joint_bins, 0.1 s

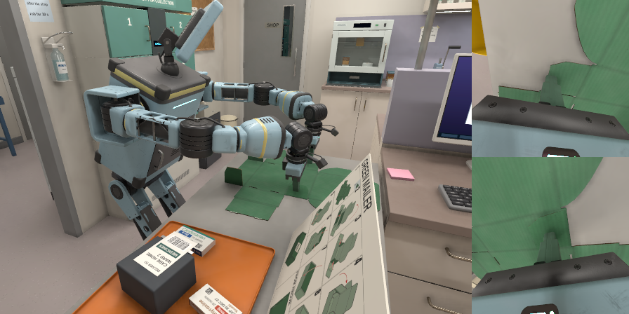R joints 112 15 -93 58 -82 77 -136, 634 -78 20, 2 20 -98, -4 -98 -20, 0. L joints 113 21 -97 57 94 -84 35, 641 185 15, 0 -1 -100, -3 -100 1, 0. Torso joints 429. Base. Camera 767 -943 506, -35 85 -40, 92 38 -1

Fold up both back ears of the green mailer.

128 128 128 128 128 128 128 0 129 129 128 128 128 127 127 0 128 128 128 128
